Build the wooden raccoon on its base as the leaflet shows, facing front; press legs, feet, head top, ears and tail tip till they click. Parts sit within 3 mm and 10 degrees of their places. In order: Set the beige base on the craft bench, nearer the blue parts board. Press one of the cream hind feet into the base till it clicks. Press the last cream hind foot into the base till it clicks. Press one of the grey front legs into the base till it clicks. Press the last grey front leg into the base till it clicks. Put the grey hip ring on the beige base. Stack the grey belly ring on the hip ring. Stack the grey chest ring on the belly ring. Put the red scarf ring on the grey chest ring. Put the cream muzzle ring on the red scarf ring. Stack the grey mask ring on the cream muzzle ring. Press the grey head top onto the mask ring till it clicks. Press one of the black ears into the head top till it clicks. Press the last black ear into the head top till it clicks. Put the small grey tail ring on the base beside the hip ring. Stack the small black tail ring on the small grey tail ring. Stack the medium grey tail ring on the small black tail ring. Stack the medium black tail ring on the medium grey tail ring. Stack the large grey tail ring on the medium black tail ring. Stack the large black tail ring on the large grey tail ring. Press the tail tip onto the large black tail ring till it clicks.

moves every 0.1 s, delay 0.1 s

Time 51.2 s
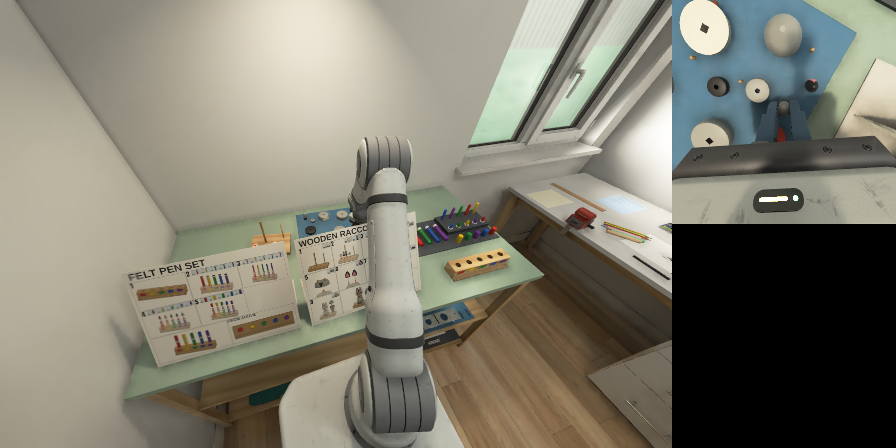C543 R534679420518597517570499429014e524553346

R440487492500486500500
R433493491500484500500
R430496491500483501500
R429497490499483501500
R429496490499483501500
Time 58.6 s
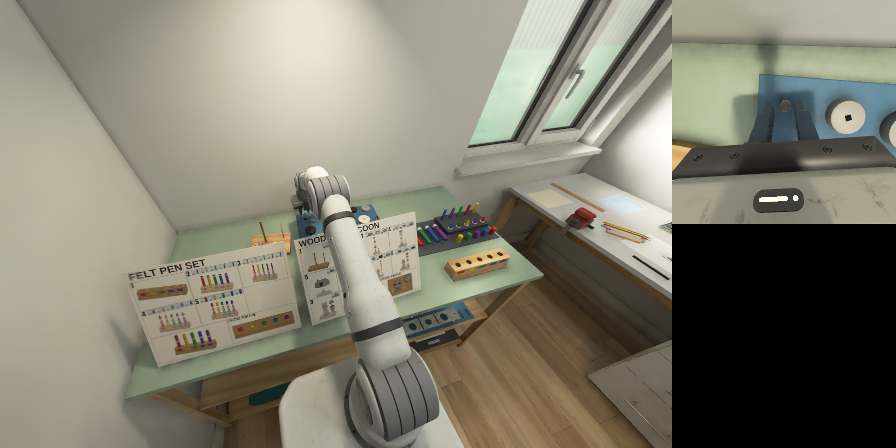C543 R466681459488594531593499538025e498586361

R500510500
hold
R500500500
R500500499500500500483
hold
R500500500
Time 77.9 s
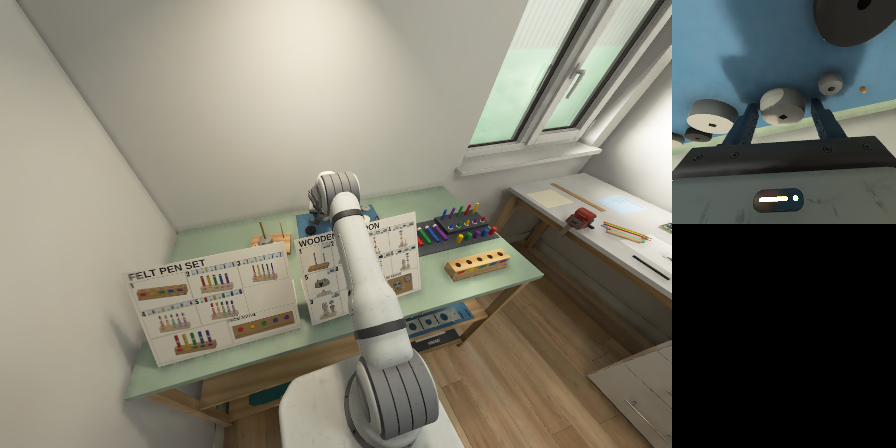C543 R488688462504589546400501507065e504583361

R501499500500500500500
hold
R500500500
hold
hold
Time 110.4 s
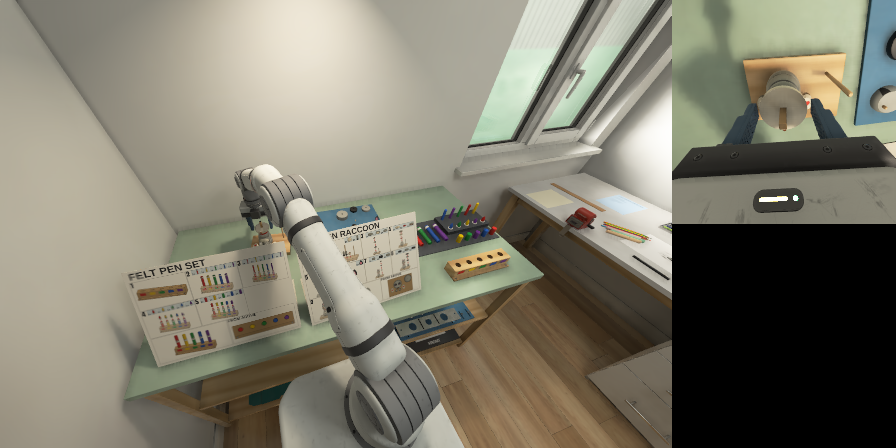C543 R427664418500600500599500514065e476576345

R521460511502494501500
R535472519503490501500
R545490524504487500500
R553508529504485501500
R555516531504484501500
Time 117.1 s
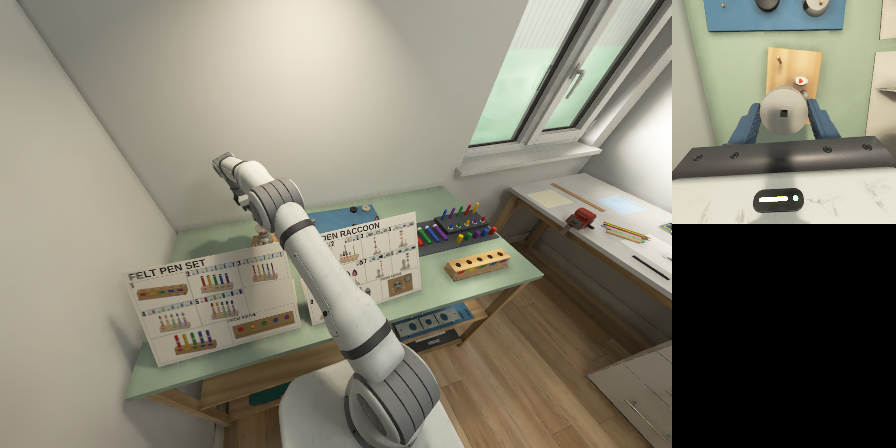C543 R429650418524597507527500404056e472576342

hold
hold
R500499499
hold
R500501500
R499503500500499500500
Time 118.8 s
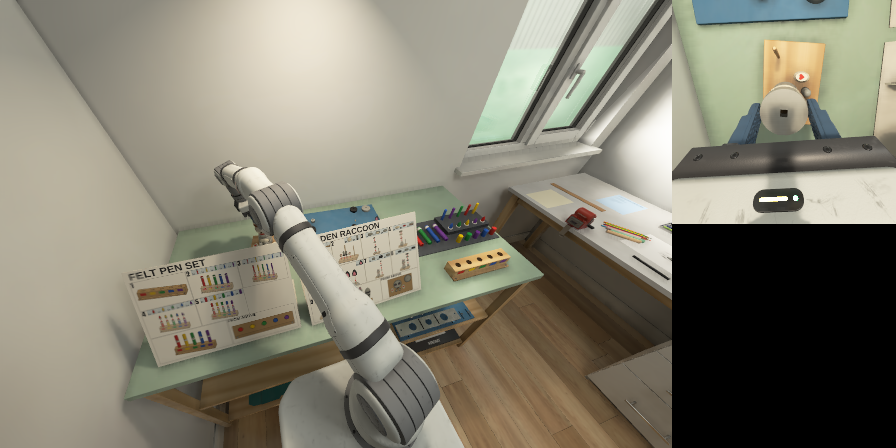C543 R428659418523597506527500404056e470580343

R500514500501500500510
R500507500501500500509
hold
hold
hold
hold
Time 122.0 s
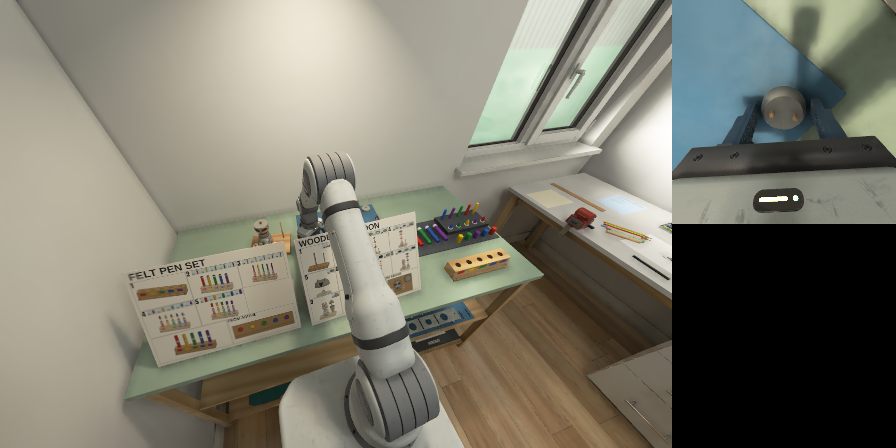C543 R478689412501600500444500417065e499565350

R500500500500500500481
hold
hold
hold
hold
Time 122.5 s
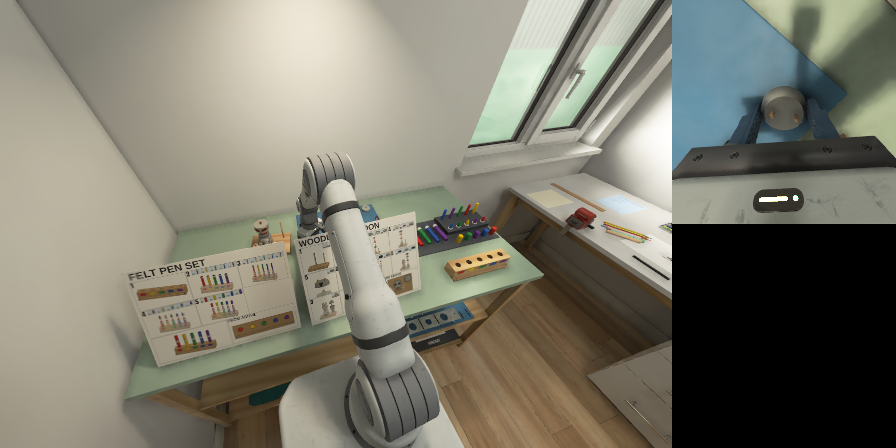C543 R478690412501600500444501417054e499565350

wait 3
R500488500500499500490
R499475500500498500500
R493459500500491500500
R487452500500482500500
R480455502500472500500
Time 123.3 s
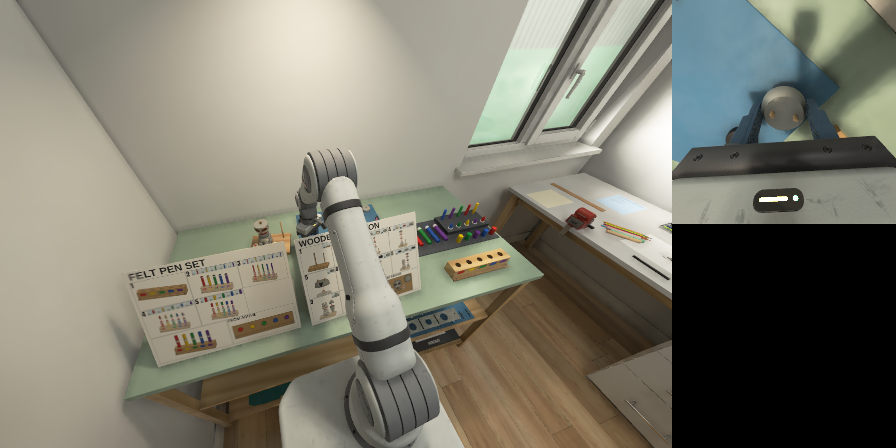C543 R477681412501600500448501415054e499561347

R477465502499466500500
R474475502499463500500
R474480503500463501500
R474484502500463501500
R475487502500464500500
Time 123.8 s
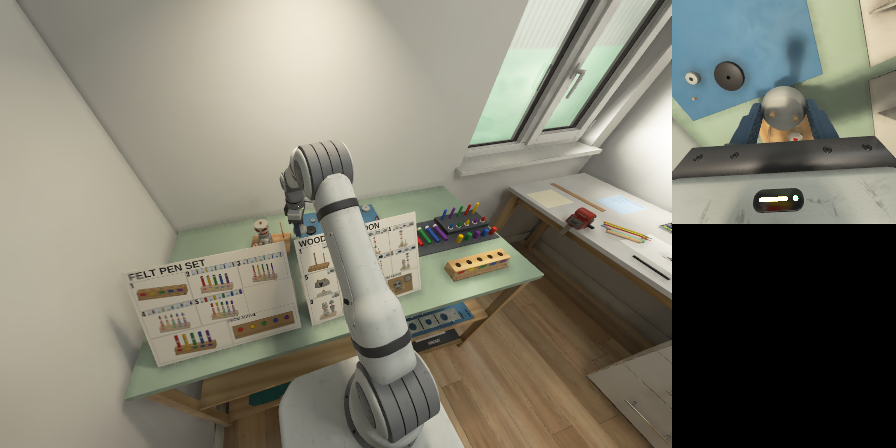C543 R464664414501600500508500400054e495556341

R474489502500464500500
R474489502500463500500
R475488502500463501500
R475489502500463501500
R475489503500463501500
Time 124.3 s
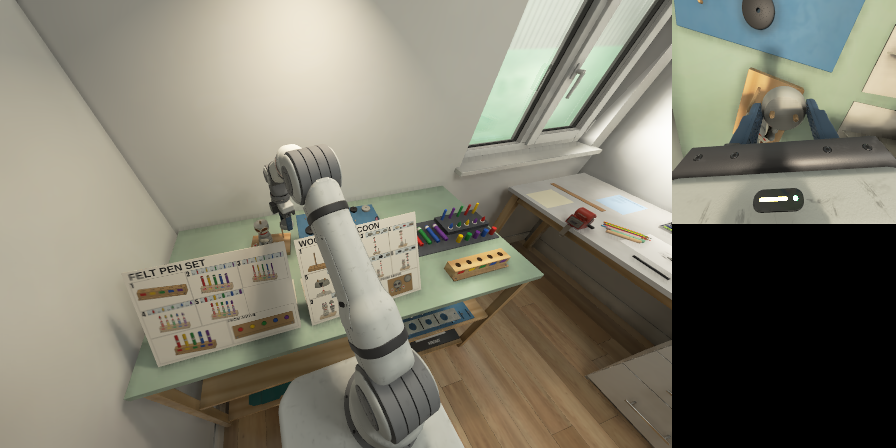C543 R453658415501600500561500420054e490558341

R474488502500463500500
R474488503500464500500
R474488502500464500500
R475488502500463501500
R475489502500463501500
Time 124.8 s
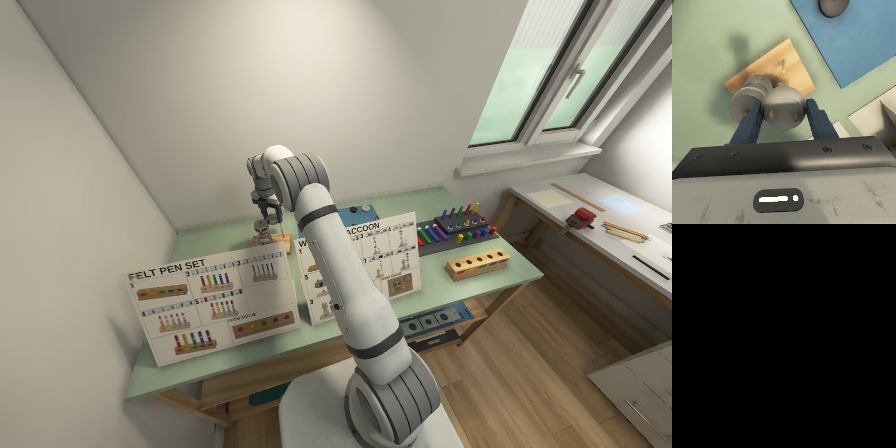C543 R440653416501600500596499472054e485562341

R474491502501463500500
R475495502501465500500
R482505501500473500500
R490513501500484500500
R496513501500493500500
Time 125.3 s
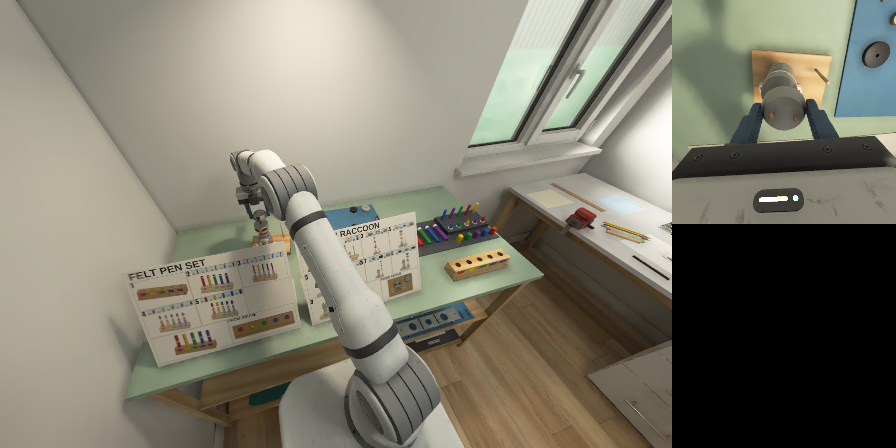C543 R428650417500600500595500531054e478569342

hold
hold
hold
hold
R500500500
R500502500
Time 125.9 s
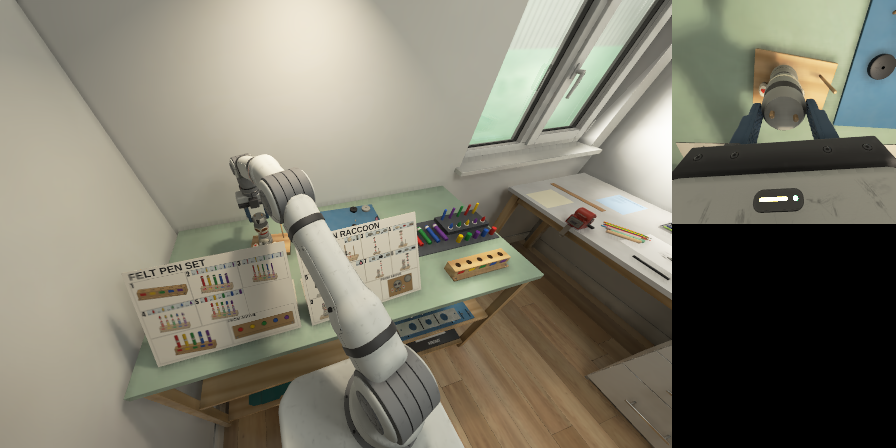C543 R427653418500600500593500536054e477571343

R500504500
R500506500
R500506500501500500500
R500506500
R500505499
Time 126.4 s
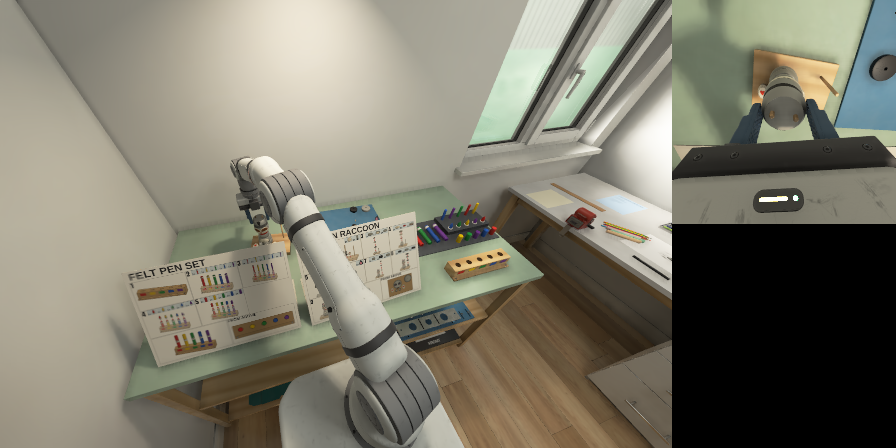C543 R427656418500600501593499536054e477572343

R500504499
hold
R500500500
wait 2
R501504500
R501508500
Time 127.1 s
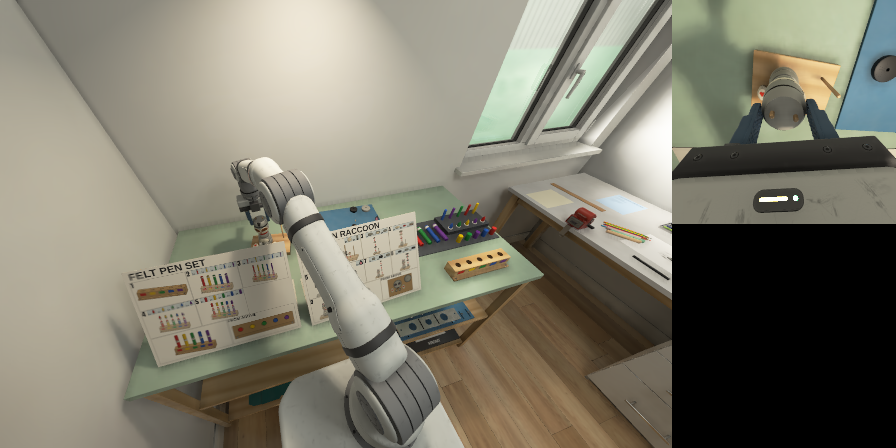C543 R427657418500600501593499536054e477572343

R500512500
R500511500
R500512500
hold
hold
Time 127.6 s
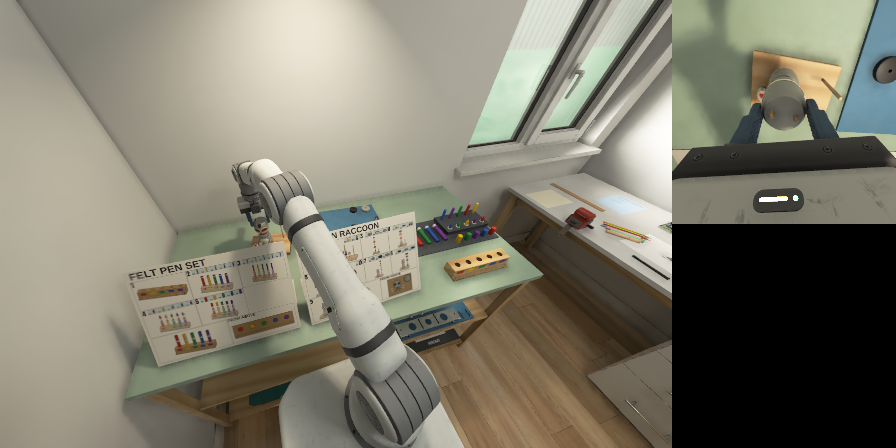C542 R427659418500600502593499536054e476573344

R501505500
R501501500499500499510
R501500500499500499509
hold
hold
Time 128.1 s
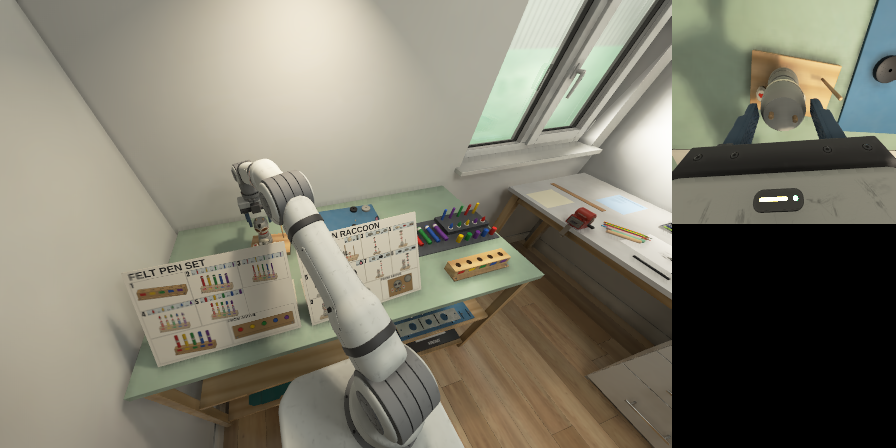C543 R427659418501600501593499536063e477573344

R500497500
R500489500
R503479501
R514470504501500501500
R527468509502500501495
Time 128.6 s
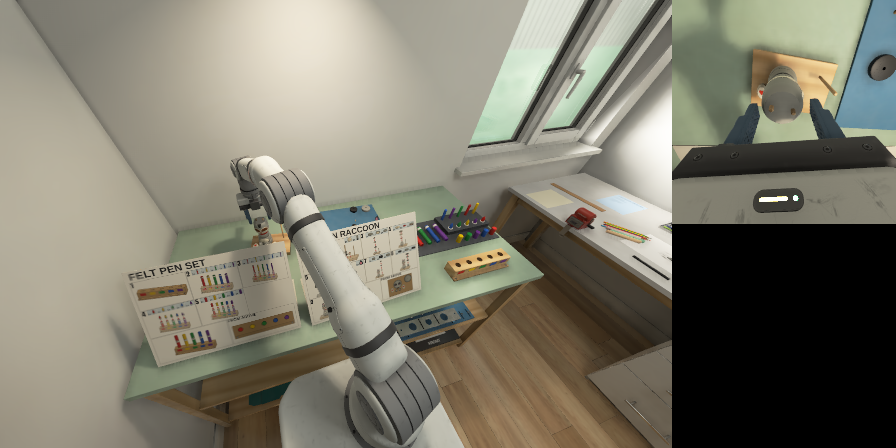C543 R428654418501600501593499536063e477572343

R542480514502499501500
R550497516502499501492
R557511519502500501500
R560514520503500501497
R562515520503500501500
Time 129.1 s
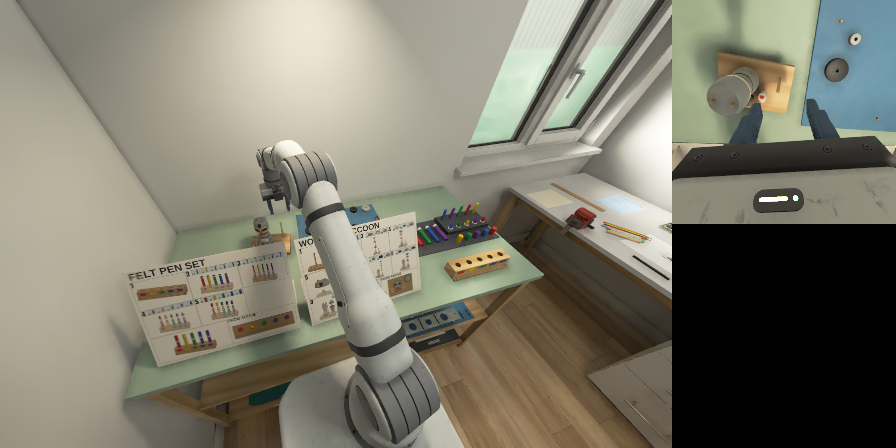C543 R451650425499600504593500537052e489562343

R562514520504499501497
R562514520
R562514520503500500496
R561515521503500501500
R561515520504500501497
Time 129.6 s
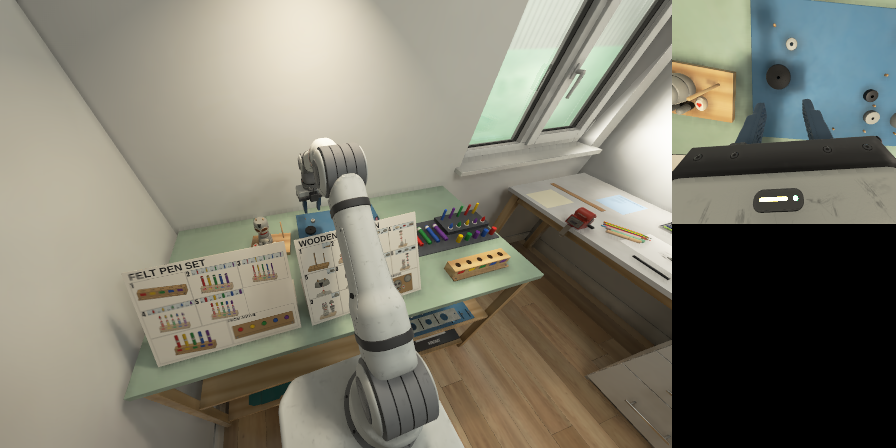C543 R485658436496599510592500538045e507560349

R562515520504499501500
R562514520503499501497
R562515520503500501500
R561514520503500501496
R561514520504500501500
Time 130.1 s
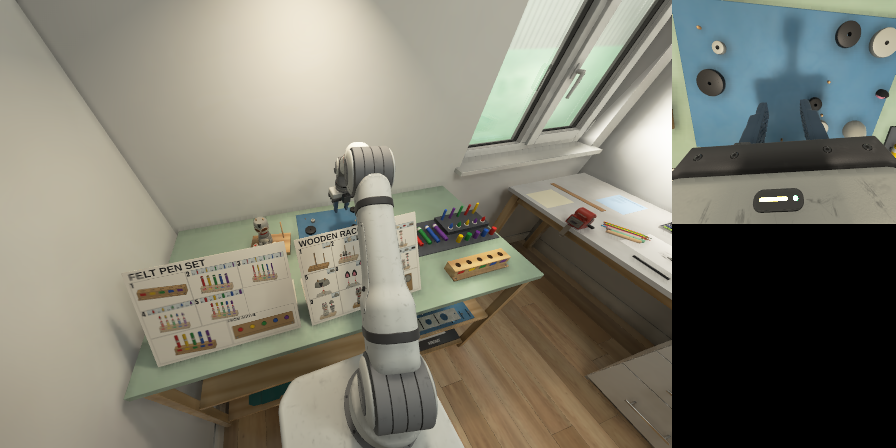C543 R512664445494599515592500539035e519563353

R562514520504500501497
R562515520504500501500
R561515520503499501500
R557516519503499501500
R551519516
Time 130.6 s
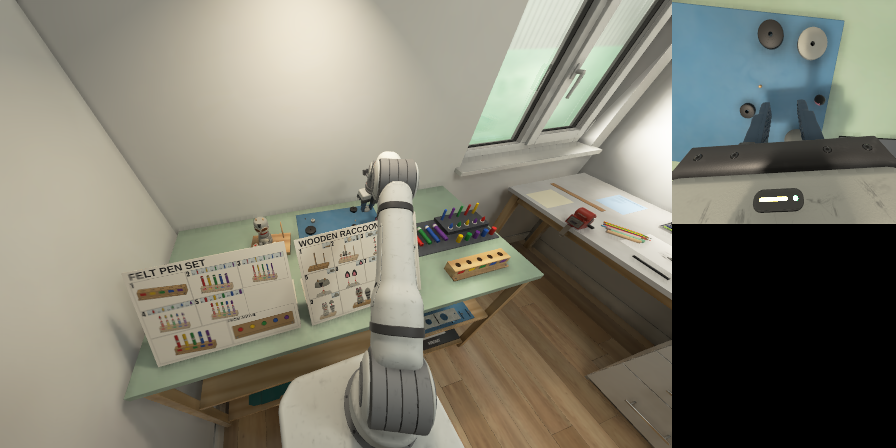C543 R546673455492598520592500540032e539576360

R534522510502500500500
R517522505502500500497
R504514502
R501506500
hold
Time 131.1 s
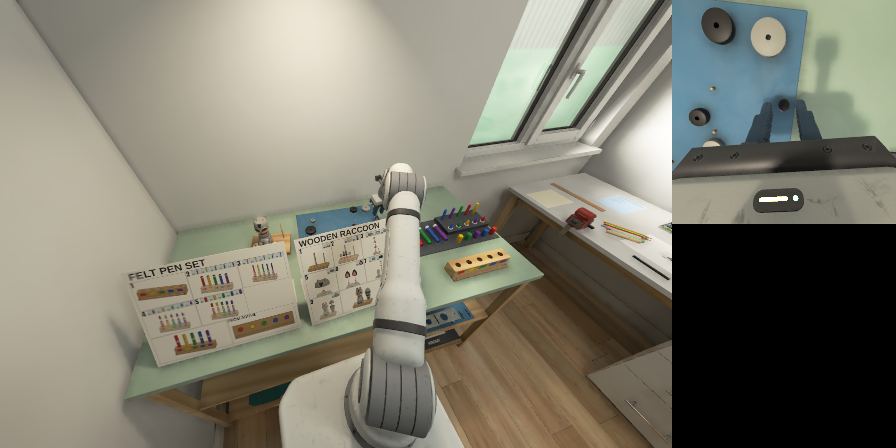C543 R555681458491597522592499540029e544583363

hold
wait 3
R500507499
R500515499
R500520499
R500518500
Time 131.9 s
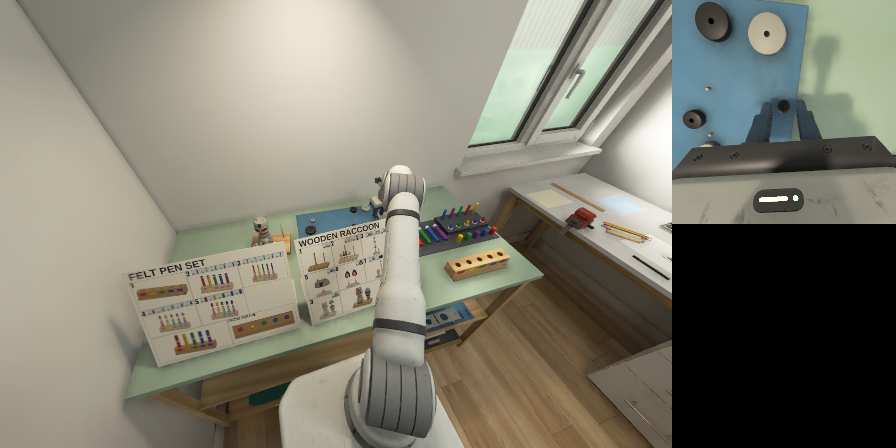C543 R555685458491597522592499540029e544585364

R500511499
hold
hold
R500499500500500500480
R500500500
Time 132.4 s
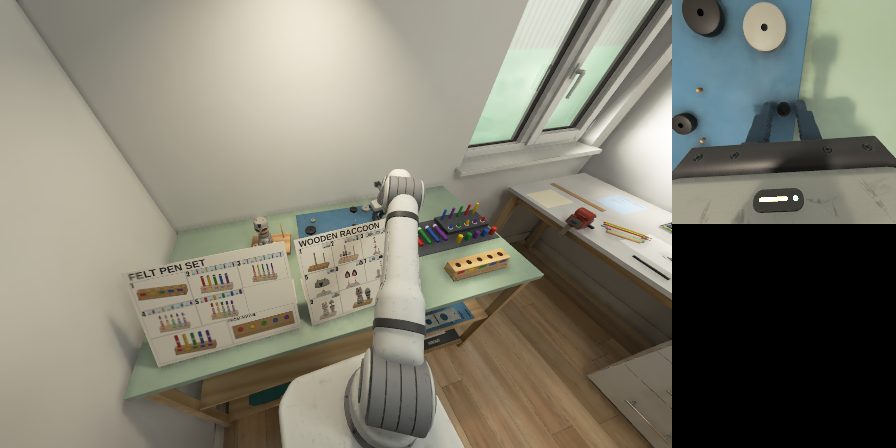C543 R555689458491597522592499540029e544587364

hold
hold
hold
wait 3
R500490500
R497479499
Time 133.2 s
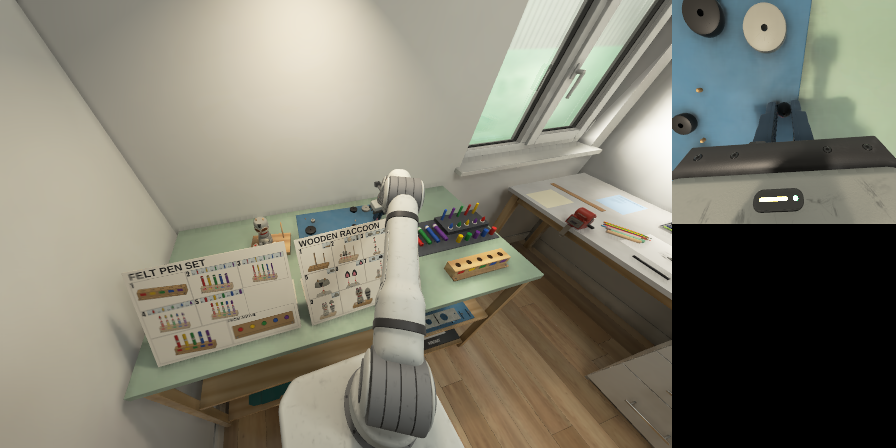C543 R555688458491597522592499540017e544587364

R483471495500499500500
R466470489500497500500
R450475485499495500500
R443479482499493500500
R439482481500493500500
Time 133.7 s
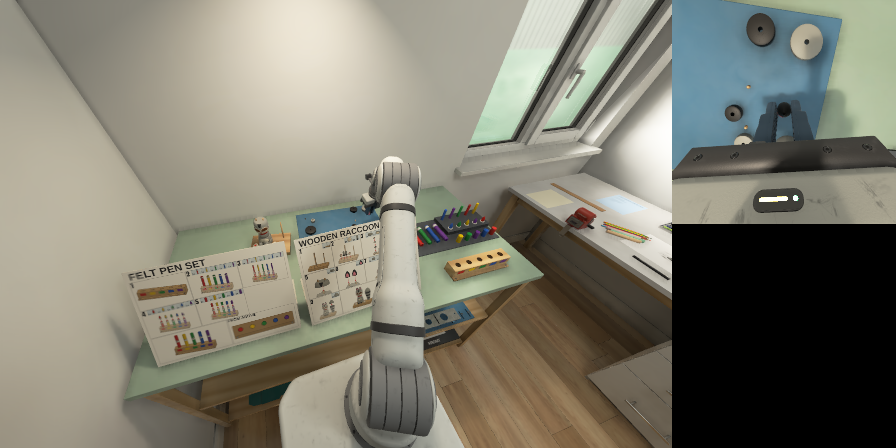C543 R538675453490597521589499545017e535573359

R438482481500493500500
R438482480500493500500
R438482481500493500500
R439482481500493501500
R438482480499494501500
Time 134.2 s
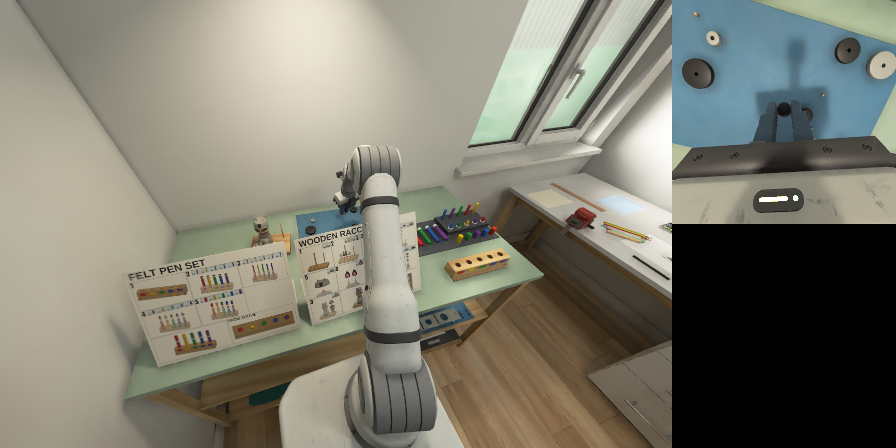C543 R510667444488597521584498555017e523563353

R439483480499493500500
R438482481500493500500
R438482480500493501500
R438482480500494501500
R439482481500494500500
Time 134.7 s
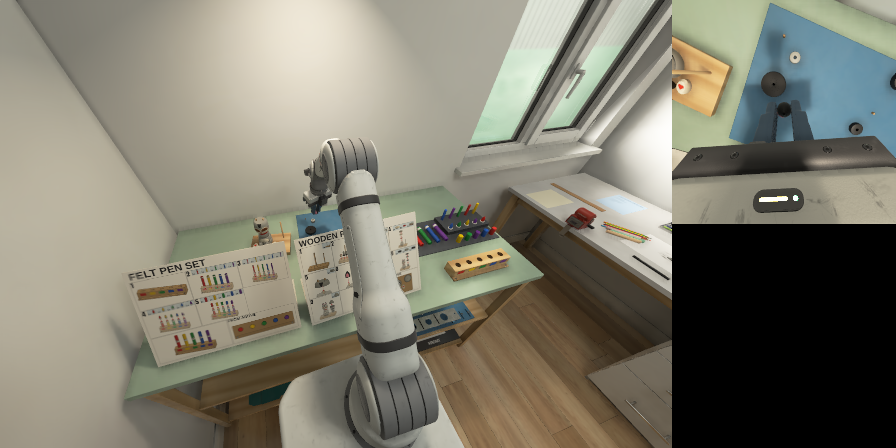C543 R479658435485597519577499564017e509556346

R439482481500493500500
R439482480500493500500
R438482480500493501500
R438482480500493501500
R439483481500493501500
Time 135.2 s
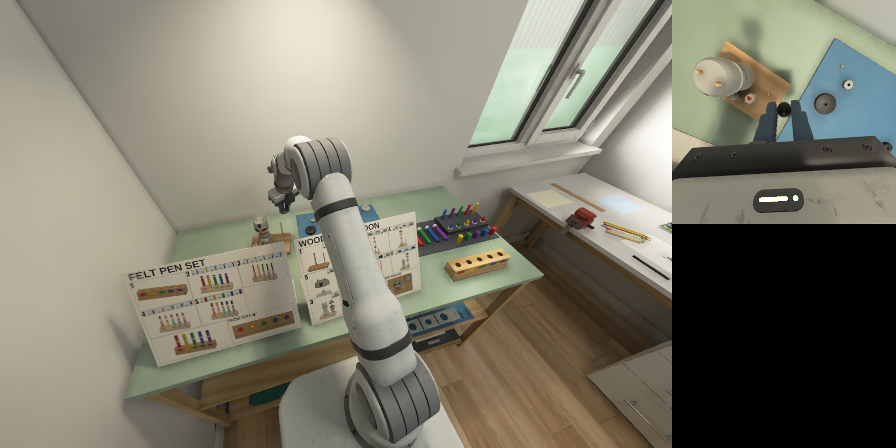C543 R445649425483597517568499573017e493554338

R441485482500494500500
R446490483500494500500
R463503488
R482514494500498501500
R495514498
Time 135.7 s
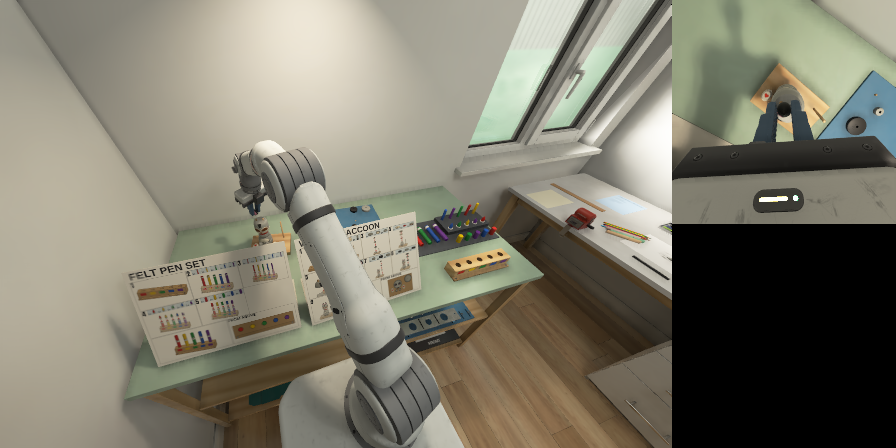C543 R423647418482597516562499578017e483558336

hold
hold
R501499500
hold
hold
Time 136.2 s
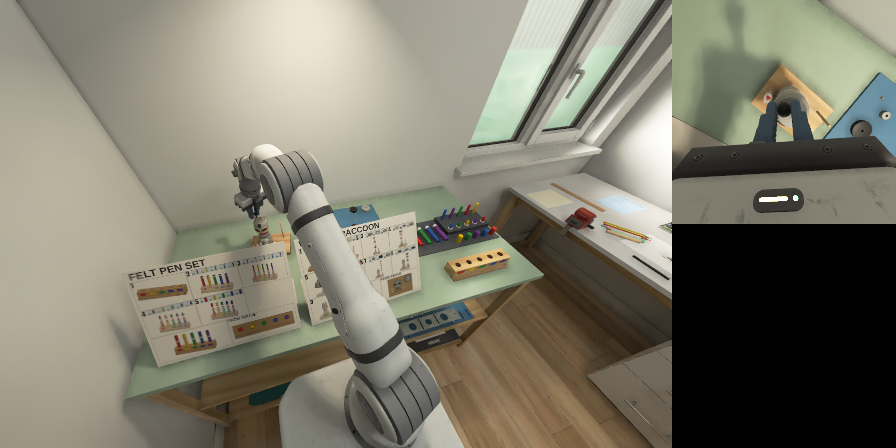C543 R423649418481597516562499578017e482559336

hold
R500502500
R500505500499499499500
R500506500
R500506500
R501506500
R501506499
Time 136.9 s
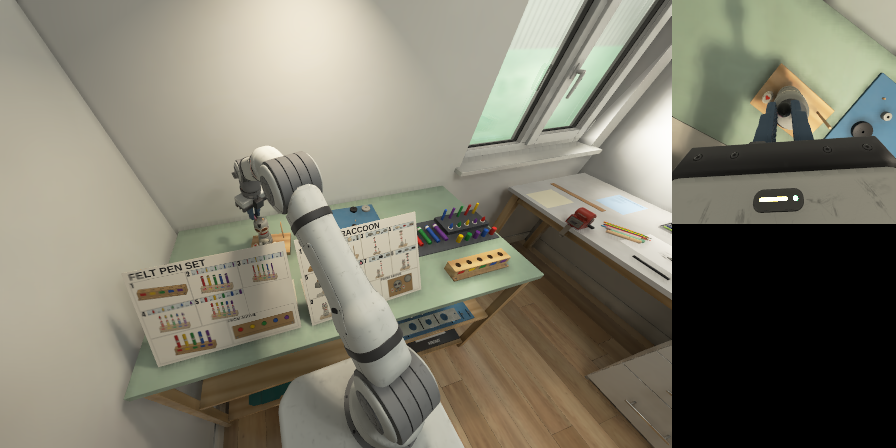C543 R423651418482597515561499579017e482560337

R500505500
hold
hold
hold
R500500501
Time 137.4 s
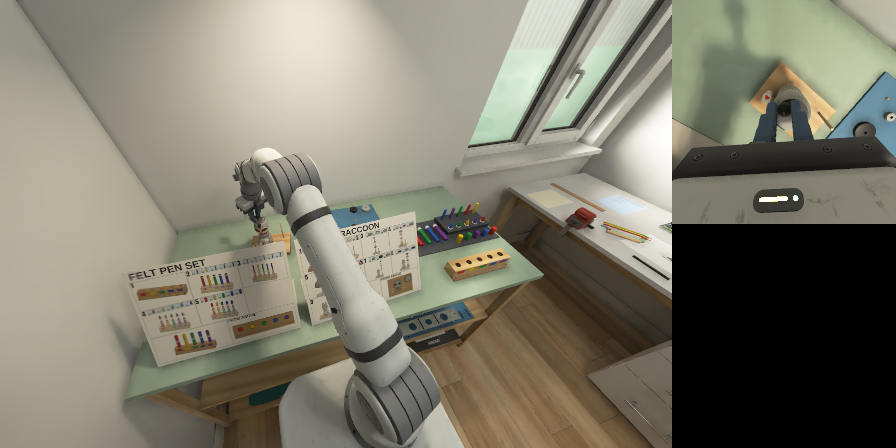C543 R423653418482597515561499579017e481561338

R500501501500500500510
R500501501500500500508
R500501500
hold
R500499499
R500495500
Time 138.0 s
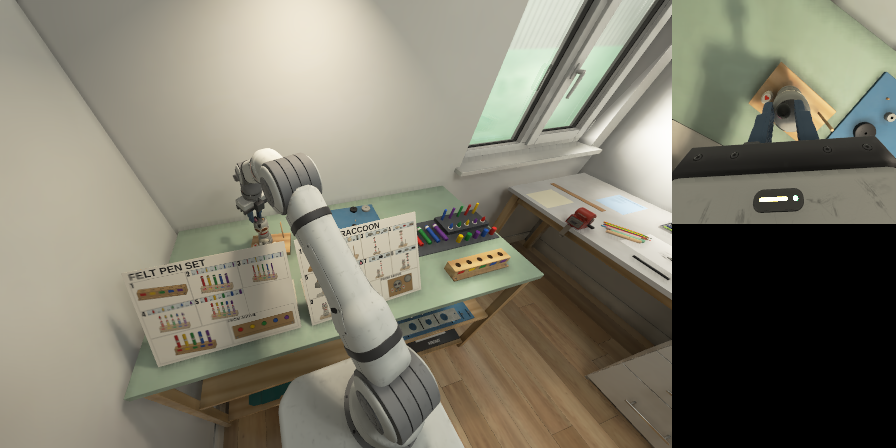C543 R423653418482597515561499579025e481561338

R500491500
R500488500
R500489500
R500494500
hold
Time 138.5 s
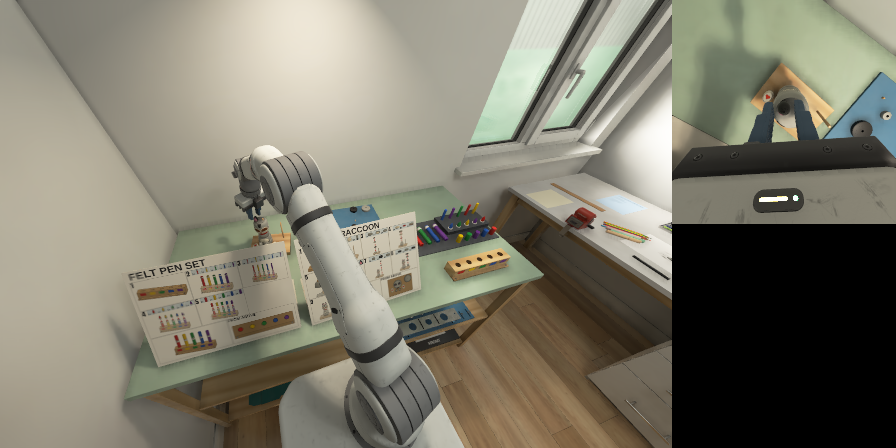C543 R423649418482597515561499579025e482560337

hold
R500499500500500500487
hold
hold
hold
R500502500
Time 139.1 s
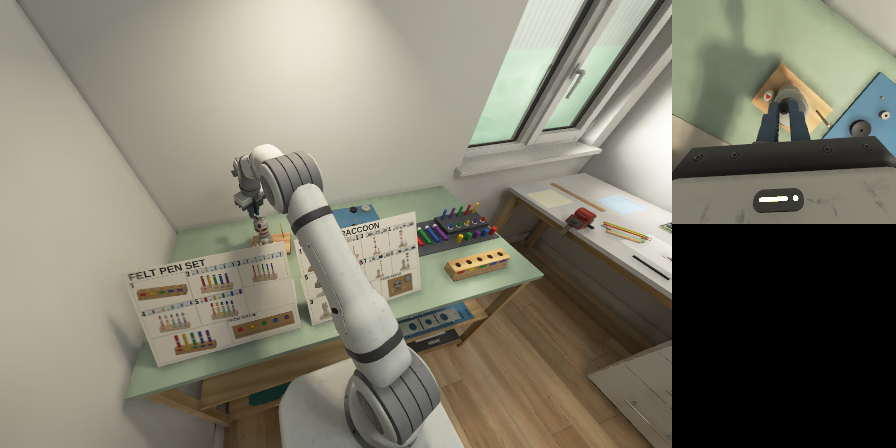C543 R423648418482597515561499579012e482559337

R499505501
R498508501
R498510501
R500511501
R500514501
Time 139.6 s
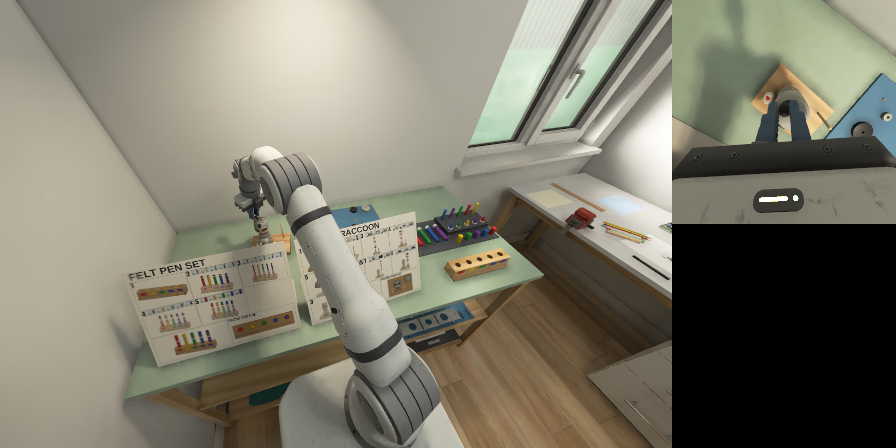C543 R422650418482597515561499579014e481561338

R500514501
hold
R501511501
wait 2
R501500501
R501488501
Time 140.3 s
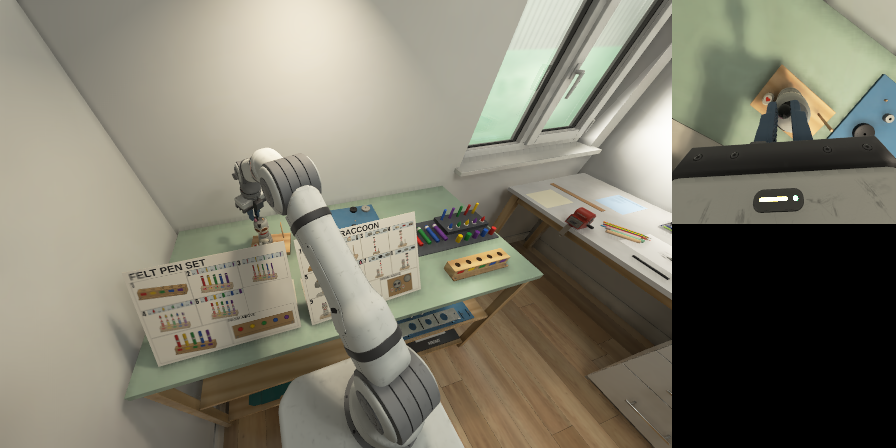C542 R422652419481597515561499579015e481561339

R501467501
R504452500
R514458499500501499500
R514479500
R508495500499501499500
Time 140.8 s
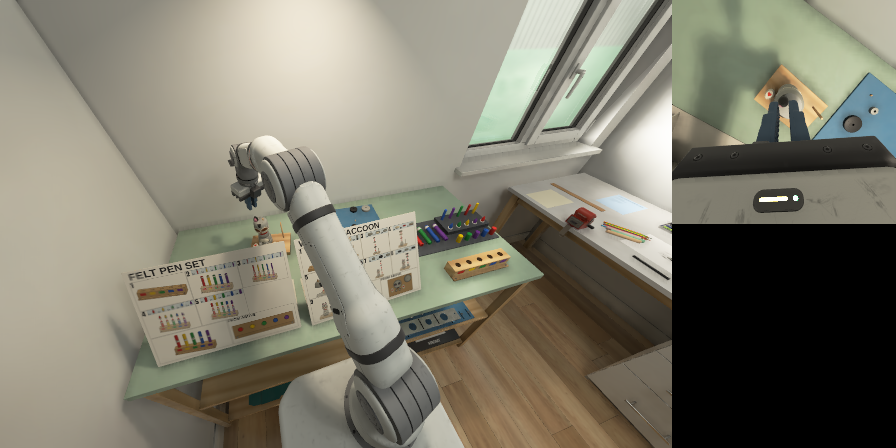C543 R426636418483597515562499578012e485555335

hold
hold
hold
R511503500499501499517
R523507500498502498500
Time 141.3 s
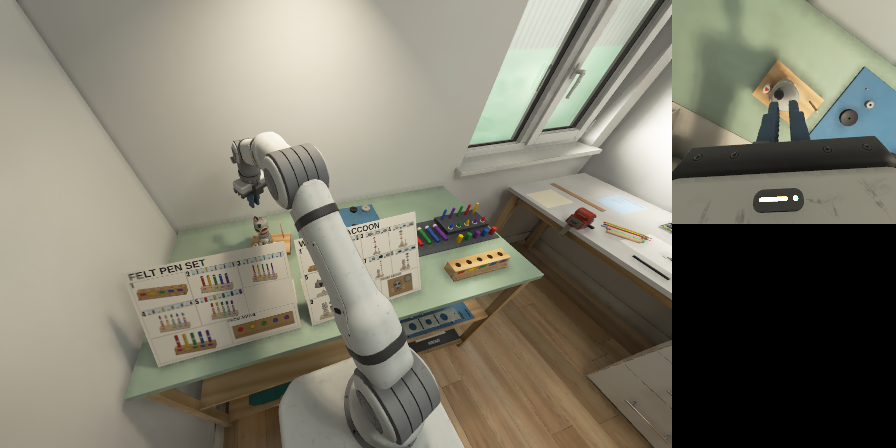C543 R426636418483598514562499578012e485555335

R541513500496503496500
R555517500495504494500
R563520499494504493500
R566520499494504493500
R566521499494505493500
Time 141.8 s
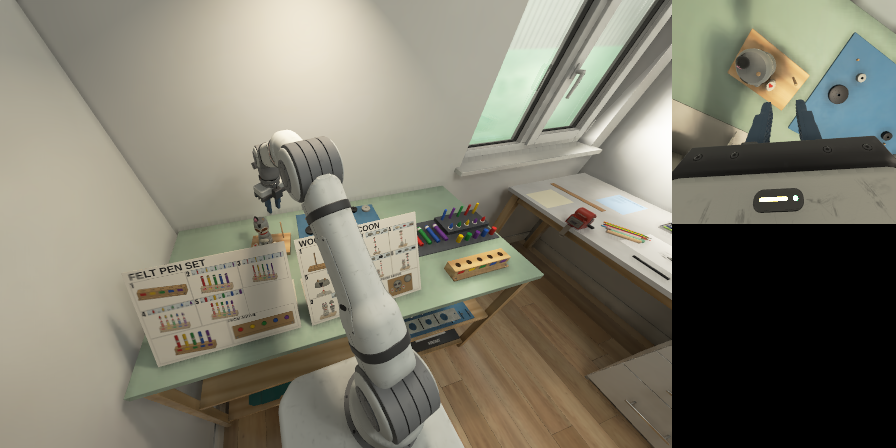C543 R447642418491599508566500575029e493552336

R566521500494505493500
R566521499494505493500
R566520499493504493500
R566520499493504493500
R565521500493505493500
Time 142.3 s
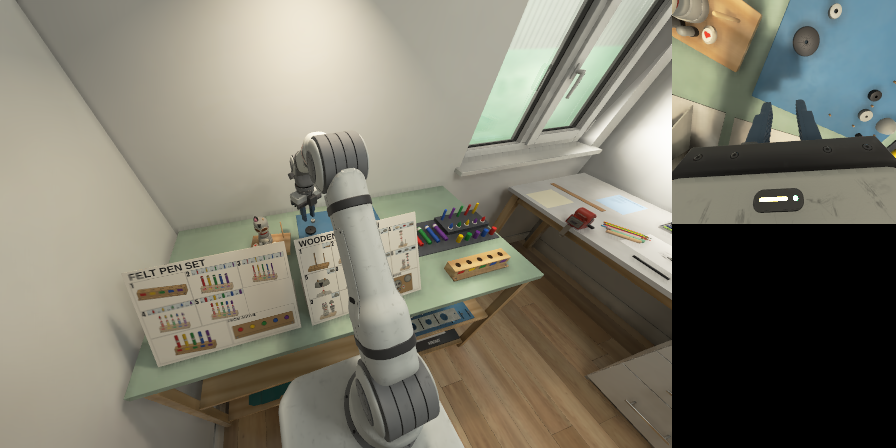C543 R480653417503600498572500569029e504551340

R565521500493505493500
R565521500493505493500
R566521499493504493500
R566521499493504493500
R565520499493504494500
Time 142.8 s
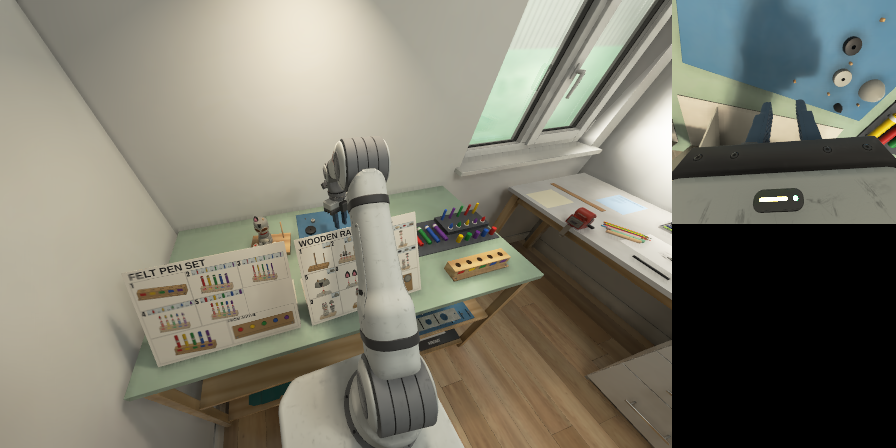C543 R516664416514598483578500563029e518558349

R564521500493505494500
R560522500494504495500
R553524500494504495500
R535525499
R518524499498501498500
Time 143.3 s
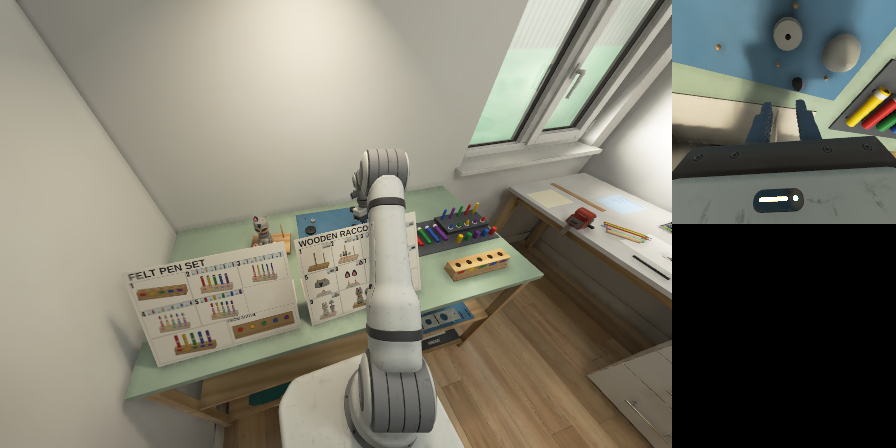C543 R545676416520594471582500557029e530569357

R505515500
R501505500500500499500
R500500500
hold
hold
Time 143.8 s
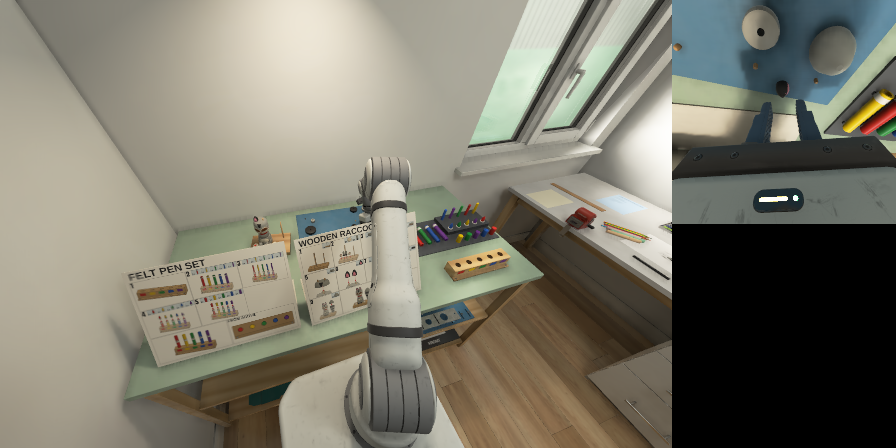C543 R548681416521593470582499557029e531571359

R499507501
R499514501
R499519501
R499518501
R500511500
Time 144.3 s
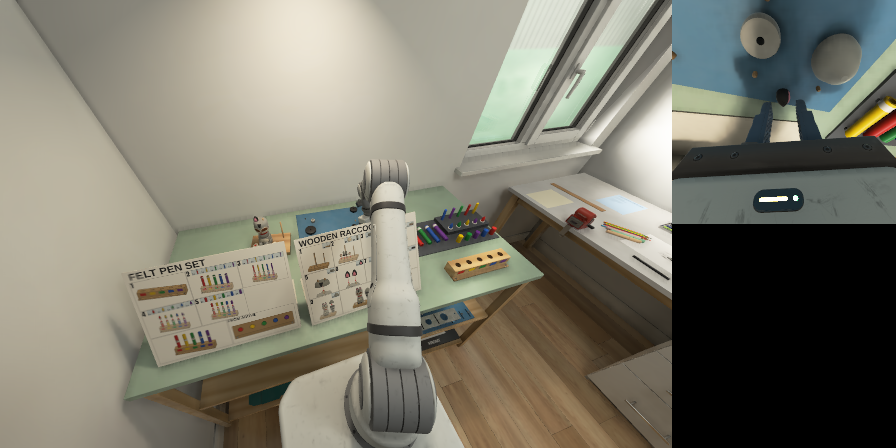C543 R547686416521593470582499557029e531575361

R500504500
hold
R500500499500500500480
hold
R500500500
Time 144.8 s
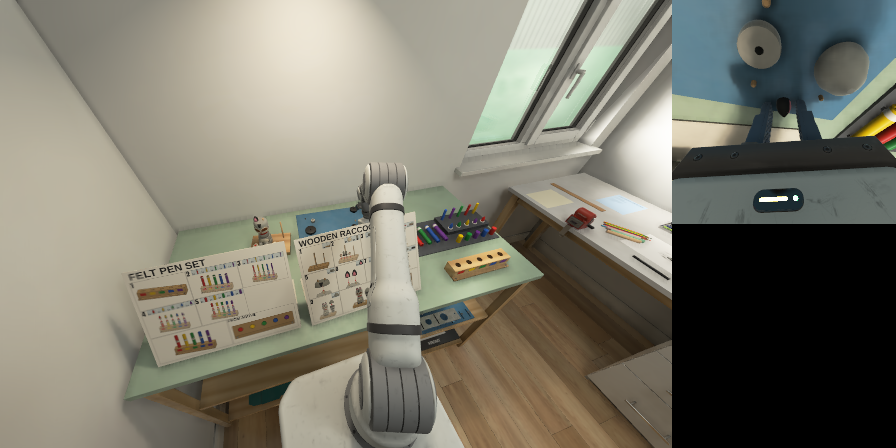C543 R547688416521593470582499557023e531576361

hold
hold
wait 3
R500489500
R496478500500502500500
R480469500500510500500
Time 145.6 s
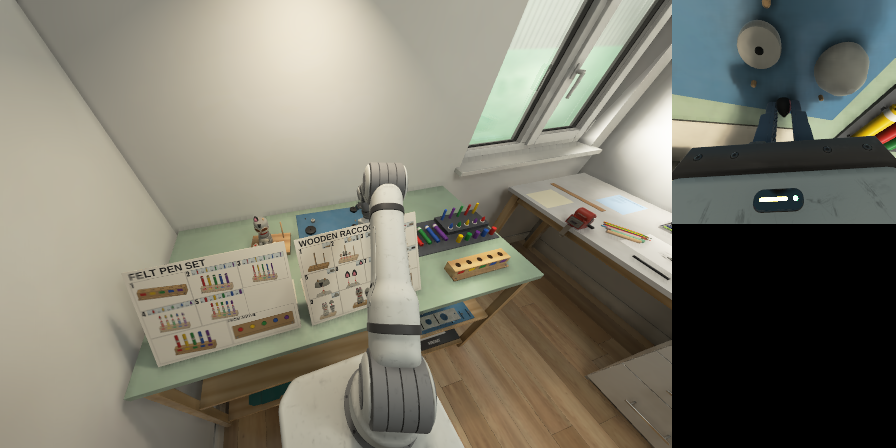C543 R547686416521593470582499557017e531574360

R462469499500519500500
R445472500500527500500
R437476500500531501500
R433478500500533501500
R432478500500534501500
